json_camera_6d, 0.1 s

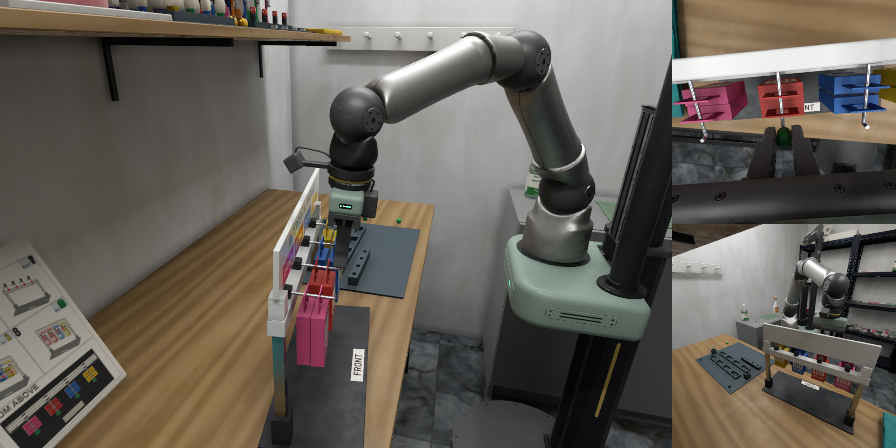R 8 52 698, -9 92 39, 9 -38 92, 15. Base. Camera 573, 1 -92 -38
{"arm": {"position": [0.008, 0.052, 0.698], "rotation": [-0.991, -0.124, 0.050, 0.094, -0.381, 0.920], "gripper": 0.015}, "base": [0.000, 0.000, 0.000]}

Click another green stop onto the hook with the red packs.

{"arm": {"position": [0.009, 0.059, 0.701], "rotation": [-0.989, -0.139, 0.043, 0.094, -0.383, 0.919], "gripper": 0.000}, "base": [0.000, 0.000, 0.000]}
